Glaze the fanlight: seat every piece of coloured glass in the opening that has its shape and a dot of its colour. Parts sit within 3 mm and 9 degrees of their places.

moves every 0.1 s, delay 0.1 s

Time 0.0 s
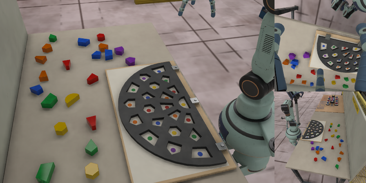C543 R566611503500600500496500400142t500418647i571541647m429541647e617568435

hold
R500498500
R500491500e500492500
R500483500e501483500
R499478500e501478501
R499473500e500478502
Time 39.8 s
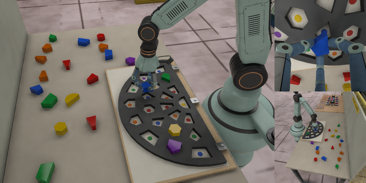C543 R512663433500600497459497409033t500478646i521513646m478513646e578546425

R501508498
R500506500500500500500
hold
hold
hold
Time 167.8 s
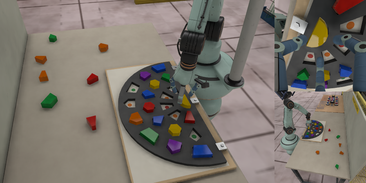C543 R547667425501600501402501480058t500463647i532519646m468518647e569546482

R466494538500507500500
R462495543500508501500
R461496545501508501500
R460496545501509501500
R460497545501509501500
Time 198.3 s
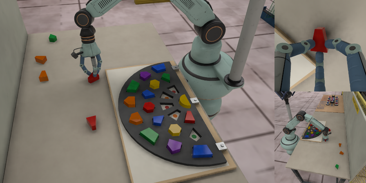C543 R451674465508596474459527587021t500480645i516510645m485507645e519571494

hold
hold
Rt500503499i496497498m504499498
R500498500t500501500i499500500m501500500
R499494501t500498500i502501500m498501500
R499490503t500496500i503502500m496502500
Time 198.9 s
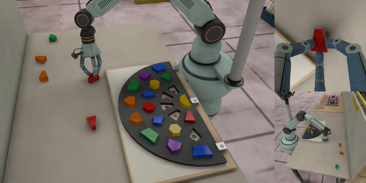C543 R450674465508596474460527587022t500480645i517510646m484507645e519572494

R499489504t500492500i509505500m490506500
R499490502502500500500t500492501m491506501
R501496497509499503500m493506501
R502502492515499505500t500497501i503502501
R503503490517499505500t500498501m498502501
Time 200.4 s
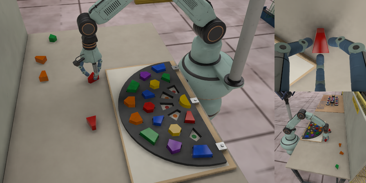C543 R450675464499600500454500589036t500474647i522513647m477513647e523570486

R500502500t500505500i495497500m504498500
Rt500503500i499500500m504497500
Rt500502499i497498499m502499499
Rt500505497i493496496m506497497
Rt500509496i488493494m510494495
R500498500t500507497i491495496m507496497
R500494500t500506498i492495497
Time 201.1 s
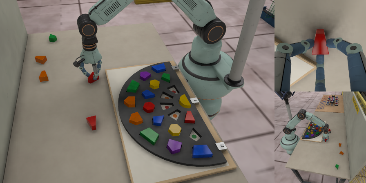C543 R450676464499600500454500589028t500479646i518511646m480511646e522570486

R500489500
R500485500
R500482500
R500483500t500507498i491494496m508496497
R500491500t500508497i490493495m509495496
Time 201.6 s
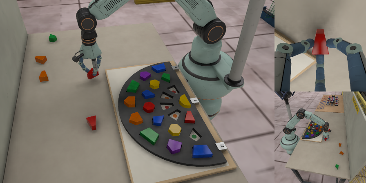C543 R450668464499600500454500589028t500478646i519511647m480511646e524568487

R500497500t500509496i489492494m510494495
hold
hold
R507497498499497500500m510495496
R516494496499494500500
R529492493500490500500
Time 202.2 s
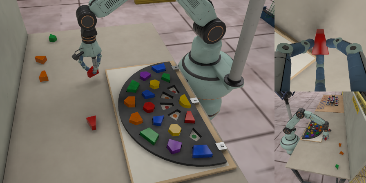C543 R451666464499600500453500588027t500479646i518511646m481511646e526567487

R541492490500486499500
R551492488500483499500
R557493486500480500500
R561494485499478500500
R561495485499478499500
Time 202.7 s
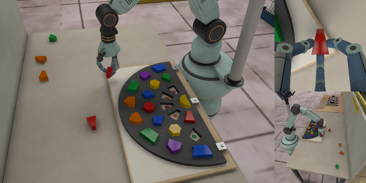C543 R474663458499600499430500572027t500479646i518511646m481511646e542555488

R561496485500478499500
R561498486500479499500
R561499485499479499500
R561499485499479499500
R560501485499478499500
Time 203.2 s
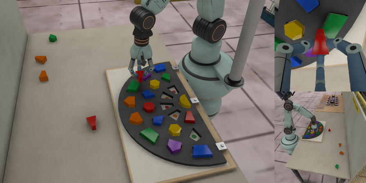C543 R508661451499600498407500538027t500479646i518511646m481511646e563546492

R560502485499478499500
R552503487499482499500
R543504490500485499500
R529506493500490499500
R516506495499494499500
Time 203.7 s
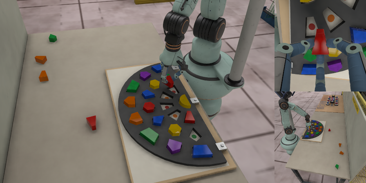C543 R537663444500600498400500502027t500479646i518511646m481511646e574543498

R507507497
R502508499
R500506500500500499500
hold
hold
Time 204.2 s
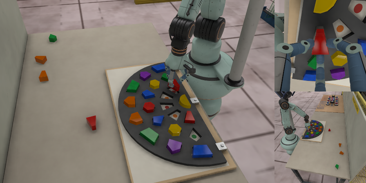C543 R542666443501600497400501497027t500479646i518511646m481511646e573543497

hold
R500502501499500500500
R500504502498500499500
R500505501498500499500
R500505500i490492495m509494496
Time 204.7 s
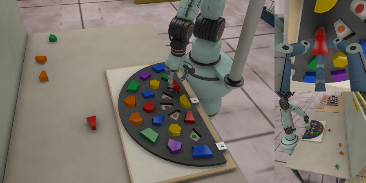C543 R542668443502600495400502497027t500479646i518511646m481511646e573543497

R500505500
R500505500
R500508500
R500510501
hold
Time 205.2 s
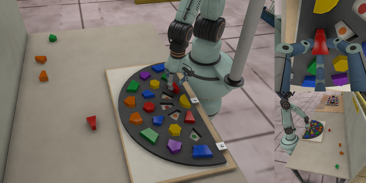C543 R542671443502600495400502497027t500479646i519511646m481511646e572543494

R500501500
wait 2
Rt500504498i495496497m505497498
Rt500499500i499500500m501500500
Rt500498500i502501500m498501500
Rt500496500i503502500m496502500
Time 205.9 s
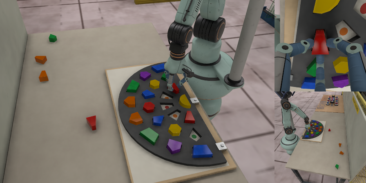C543 R542672443502600495400502497028t500478646i519511646m481511646e571544493

Rt500495500i506503500m494503500
Rt500495500i505503500
Rt500497500i503502500m498502500
hold
R500497500
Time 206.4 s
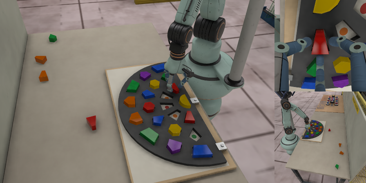C543 R542672443502600495400502497041t500471646i525514647m475514646e571544493

R500490500
R497487501500501501500
R491490505501502502500
R481494512501504503500
R470495518501507504500
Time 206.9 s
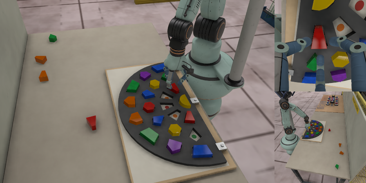C543 R540668444501600495400500498042t500471646i525514647m475515646e573543497

R460495524501509506500
R452495529502510507500
R449496531502511508500
R447497532502512509500
R446497532501512509500
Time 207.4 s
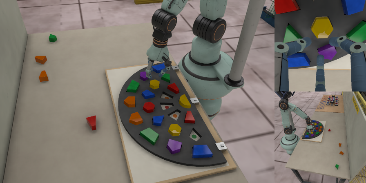C543 R518665458490599498402490515042t500471646i525514647m475515646e572543499

R447498533501511509500
R447498533501511510500
R447498532500511510500
R447499532500511509500
R446500533500512510500
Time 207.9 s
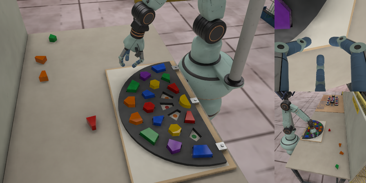C543 R488664475474597502410475535042t500471646i525514647m475515646e563545498

R446500532499511510500
R447499532498511510500
R447500532498511510500
R447501532498511510500
R447501532498510510500
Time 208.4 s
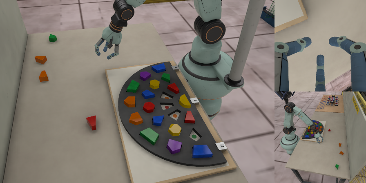C543 R459663493459591506424463554042t500471646i525514647m475515646e549550499

R447501532498510511500
R446501533497510511500
R446501532496510510500
R447502532496510510500
R447503532496510511500
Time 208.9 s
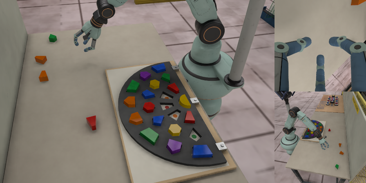C543 R429664510446583510444455569042t500471646i525514647m475515646e532559504

R447503532496509511500
R446503533495509511500
R446503532495509511500
R446504532495508511500
R447504532494508511500
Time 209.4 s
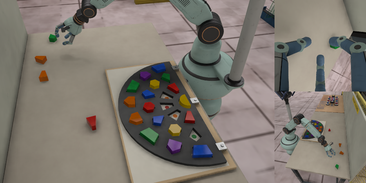C543 R400665528433573514466453581042t500471646i525514647m475515646e515575511

R446505533494508512500
R451506530495507511500
R458506525495506509500
R468505519496504507500
R480506511498503505500
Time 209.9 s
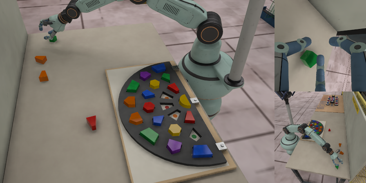C543 R373667544424562516485458590042t500471646i525514647m475515646e501600519

R490504505499502504500
R496502501
hold
hold
hold
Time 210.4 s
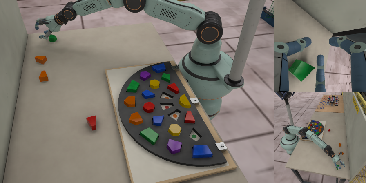C543 R367668547421559517490460591042t500471646i525514647m475515646e498608521

R498501503500499498500t500511500i490494500m509494500
R497501507500499497500t500512500
R497503510t500512500i489494500m509494500
R498505511t500502499i496498498m503498499
R498506510t500505498i492496496m507496497
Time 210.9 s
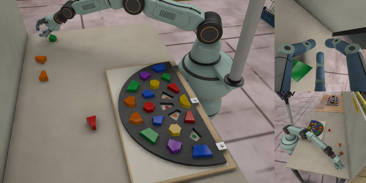C543 R366669550422561517488460591021t500482647i516509647m483510646e497612522

R498508508t500501500i498499499m501500500
R498510504t500504499i495497499m504498499
R499510502t500506498i493496497m506497497
R499508501t500500501i502501502m500500502
R501506500t500500501i501500500m500500501
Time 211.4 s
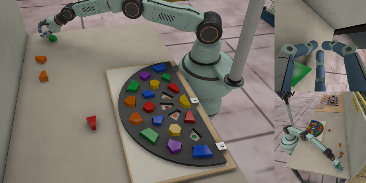C543 R365674553422561517488460591008t500487645i509505644m489507644e496618524

R506504499499500498500t500496502i505503503m497502503
R511501497498500495500t500498501
R515499497498500492500
R517499496498500489500
R520499496497500487500
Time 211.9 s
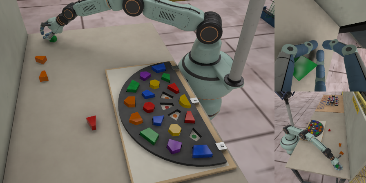C543 R369675553427566515485463592013t500485647i512507646m487508647e497614524

R523500495497500485500
R524499495497500485500
R524499494497500486500
R524499495497500486500
R524500495497500486500
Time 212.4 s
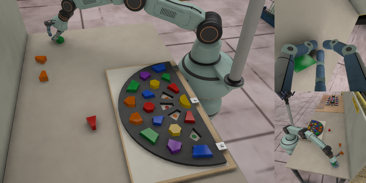C543 R382675550446583512477472593014t500485647i512507646m487508647e499607524

R523500495497500487500
R523499495497500487500
R523500495497500487500
R524500495497500488500
R524500495497500488500
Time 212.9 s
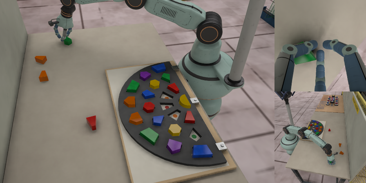C543 R396676547468594507472483594014t500485647i513507646m487508647e500606524

R523500495497500488500
R520502495498500490500
R516501496498500492500
R511500497499500494500
R506499499499500496500
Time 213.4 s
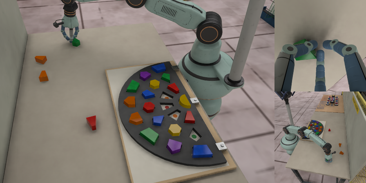C543 R408676544486599502469493595014t500485647i513507646m487508647e500604524

R503494499
R503487500
R514481498
R526479496500500499500
R532485495499500494500
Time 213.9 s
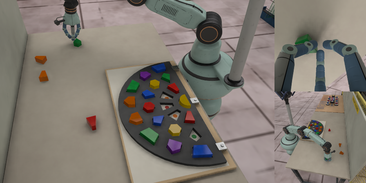C543 R412671544490599502469495595014t500485647i513507646m487508647e502599523

R530494495498500490500
R518500497498500492500
hold
R501501500500500499500
hold
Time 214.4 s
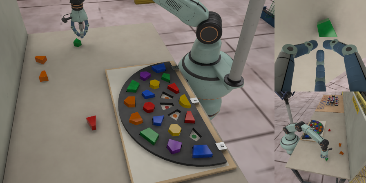C543 R424667542500600499469500595014t500485647i513507646m487508647e507589522

Rt500494500i505503500m495503500
R498501499500498500500t500482500i516509500m485509500
R497501498500496500500t500482500i516509500m484509500
R495503498500492500500
R493504497500489500500
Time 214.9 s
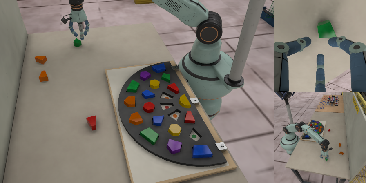C543 R423668541500600500465500594045t500469647i526515646m474515647e506590522

R491505496501486500500
R489505496501484500500
R490505496500485500500
R493505497500488500500
R495503498500492500500
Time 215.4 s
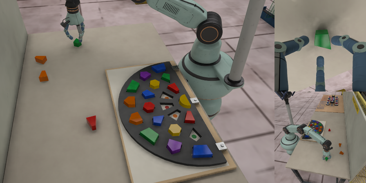C543 R418670539500600500441500581052t500466647i529517647m471517647e503597521

R497502498500495500500
hold
hold
hold
R500505501t500505500i496498500m505497500
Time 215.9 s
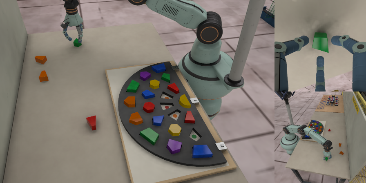C543 R417671539500600501436500577052t500466647i529517647m471517647e501600521

R500510501
R500510500t500505500i496498500
R499507500t500505500i496497500m505497500
R499504500t500505500i496497500m505497500
R500502500t500505500i496498500m505497500
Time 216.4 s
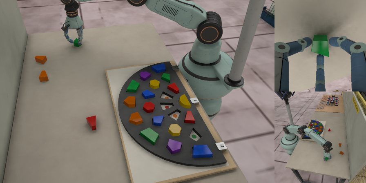C543 R417675539500600500436500577039t500473647i524514647m477514647e501601521

Rt500505500i496498500m505497500
Rt500502499i498499499m503498499
Rt500505498i493496497m507496497
Rt500508496i489493495m511493494
R500498500t500509496i489493495m511493494
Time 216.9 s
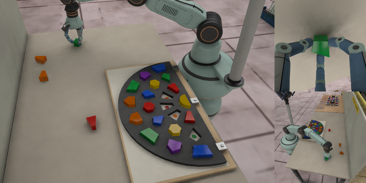C543 R417675539500600500436500577033t500476647i522513646m479512647e501601521

R500494500
R500489500m510494496
R500485500m509494496
R500483500i489494495
R500484500
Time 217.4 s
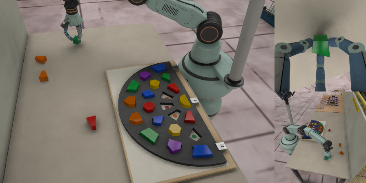C543 R417670539500600500436500577032t500476646i522512646m480512646e501600521

R500490500
hold
hold
hold
R505498495
R511495487
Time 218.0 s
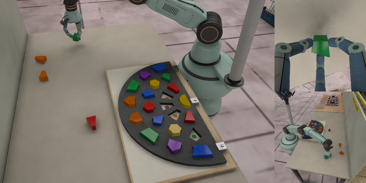C543 R417667539500600500436500577032t500476646i522512646m480512646e502599521

R520493476499501501500
R528494467499502500500
R535494460500502500500
R539495454500503500500
R542495451500503499500
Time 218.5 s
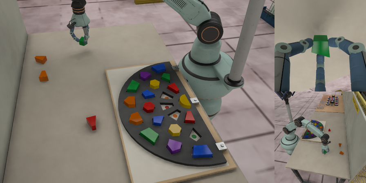C543 R432664522499600500439499579032t500476646i522512646m480512646e512579513

R543496450499503499500
R543496450499503499500
R542496451499503499500
R542497452499503499500
R542498452
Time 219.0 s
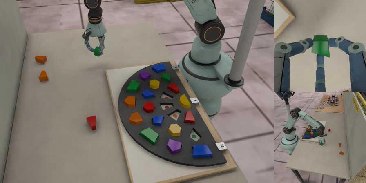C543 R455662495499600499443500582032t500476646i522512646m480512646e530561501

R542498450500502500500
R542498450500503500500
R542498451499503499500
R542498451499503499500
R542498451499503499500
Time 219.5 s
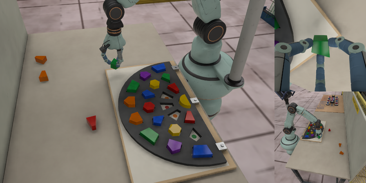C543 R478661468499600499447500585032t500476646i522512646m480512646e546552493

R542499450499503499500
R541499451499503499500
R541499451499503499500
R542499450
R542500450499502500500
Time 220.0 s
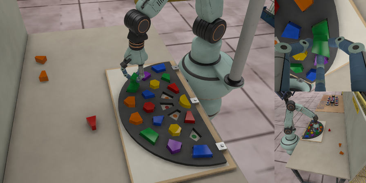C543 R502661442499600499452500588032t500476646i522512646m480512646e556549487

R542501450499503500500
R542501450499503499500
R542501450499503499500
R541501450499503499500
R542502450499503499500
